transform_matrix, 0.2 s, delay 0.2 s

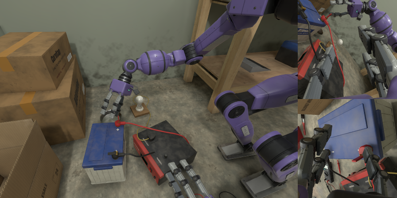R 699 -303 281, 46 48 -75, -49 -57 -66, 68. L 512 61 308, 21 -98 0, -39 -9 91, 52. Camera 667 257 806, -21 -75 -63, -97 24 3
right matrix: 0.744 -0.488 0.456 0.699 -0.667 -0.573 0.476 -0.303 0.028 -0.658 -0.752 0.281; gripper: 0.068
left matrix: 0.894 -0.395 0.210 0.512 0.191 -0.088 -0.978 0.061 0.404 0.915 -0.004 0.308; gripper: 0.052

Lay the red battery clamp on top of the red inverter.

right matrix: 0.803 -0.393 0.447 0.695 -0.557 -0.762 0.330 -0.301 0.211 -0.515 -0.831 0.271; gripper: 0.052
